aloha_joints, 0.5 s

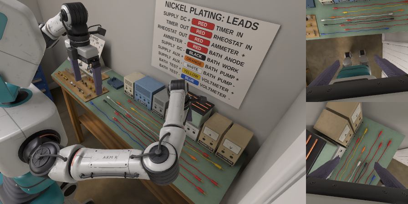R joints 116 59 -107 90 -93 88 -79, 544 -415 173, 24 -19 -95, -93 -32 -18, 128. L joints 124 -3 -67 76 -58 115 -86, 300 -60 372, 0 0 -100, 0 -100 0, 128. Torso joints 338. Base. Camera -10 -615 778, 63 46 -63, 63 -77 7
[2.172, -0.051, -1.164, 1.330, -1.014, 2.010, -1.503, 1.00, 2.031, 1.026, -1.875, 1.564, -1.625, 1.541, -1.375, 1.00, 0.338, 0.000, 0.000, 0.000]

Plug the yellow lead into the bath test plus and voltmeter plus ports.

[2.173, -0.049, -1.162, 1.336, -1.012, 2.009, -1.499, 1.00, 2.033, 1.027, -1.875, 1.567, -1.625, 1.544, -1.374, 1.00, 0.338, 0.082, -0.011, -0.266]
